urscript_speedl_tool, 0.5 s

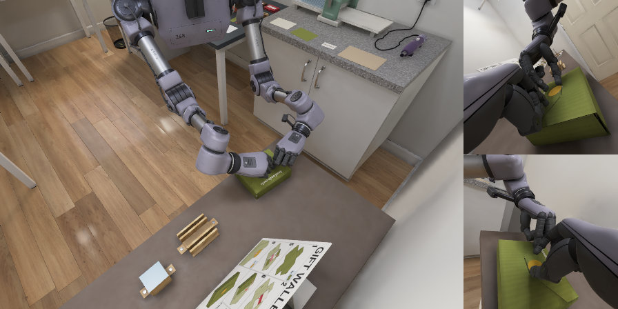R 92 704 507, 35 89 28, 93 -36 -1, 14, tips 15 25 125, 22 66 126, 5 44 74, -11 40 66, -27 38 60. L 139 718 519, -32 84 -43, 51 54 67, 0, tips 21 -44 80, 21 -49 125, 5 -44 75, -11 -40 66, -27 -37 60. Base. Camera 765, -1 78 63, 100 2 0

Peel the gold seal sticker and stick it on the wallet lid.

speedl(in_tool([0.000, 0.005, -0.001, 0.00, 0.00, 0.00]), a=5) # right
rq_move(255) # right
set_thumb([0.002, 0.003, -0.002]) # right
set_index([0.000, 0.000, 0.000]) # right
set_middle([0.000, 0.000, 0.000]) # right
set_ring([0.000, 0.000, 0.000]) # right
set_little([0.000, 0.000, 0.000]) # right
speedl(in_tool([0.000, 0.000, 0.000, 0.00, 0.00, 0.00]), a=5) # left
rq_move(255) # left
set_thumb([0.000, 0.000, 0.000]) # left
set_index([0.002, -0.002, 0.000]) # left
set_middle([0.000, 0.000, 0.000]) # left
set_ring([0.000, 0.000, 0.000]) # left
set_little([0.000, 0.000, 0.000]) # left
set_base([0.000, 0.000, 0.000])
